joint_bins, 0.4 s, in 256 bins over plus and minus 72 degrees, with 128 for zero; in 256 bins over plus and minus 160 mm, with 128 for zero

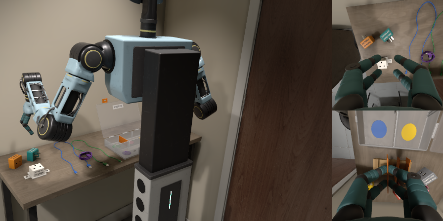R joints -19 20 10 118 23 -101 -10, 321 -339 860, 1 0 -100, 98 19 1, 0, tips 19 -6 130, 19 6 130, -19 6 131, -19 -6 130. L joints -2 24 8 117 26 -115 94, 375 344 934, 0 0 -100, 0 -100 0, 26, tips 19 21 131, 19 -21 131, -19 -21 131, -19 21 131. Torso joints 810. Base. Camera -855 647 1465, 72 -61 -33, -62 -78 8

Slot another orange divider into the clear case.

126 133 109 136 126 129 115 0 128 128 128 128 128 128 128 128 128 128 128 128 128 128 128 128 128 128 128 60 128 128 128 128 128 128 128 128 128 128 128 128 128 128 128 128
